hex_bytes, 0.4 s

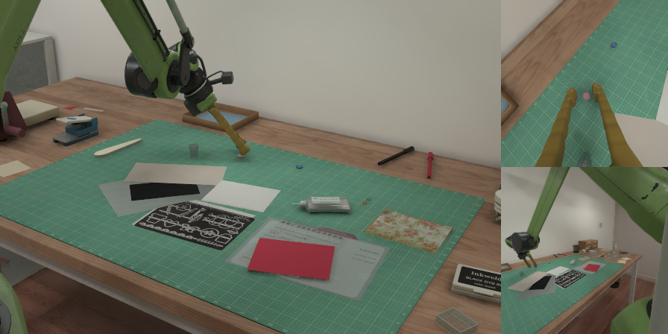R -23 559 1390, 56 82 13, 23 0 -97, 32. Camera 593, 0 41 91, 100 0 0

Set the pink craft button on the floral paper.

7F18118298087FE7F4A9B
